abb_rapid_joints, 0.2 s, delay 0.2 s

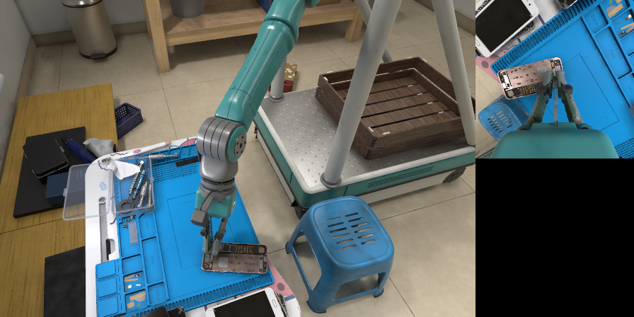R joints -46 34 36 7 -46 -16, 801 547 43, 22 36 -91, 85 -53 0, 7. Camera 859 896 673, -21 -66 -72, -95 30 1
MoveAbsJ [-45.9,34.3,36.4,7.3,-46.2,-16.2], vmax, fine, tool0;
g_MoveTo 7.2;

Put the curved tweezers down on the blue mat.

MoveAbsJ [-45.8,29.0,49.3,5.5,-52.0,-21.9], vmax, fine, tool0;
g_MoveTo 3.7;
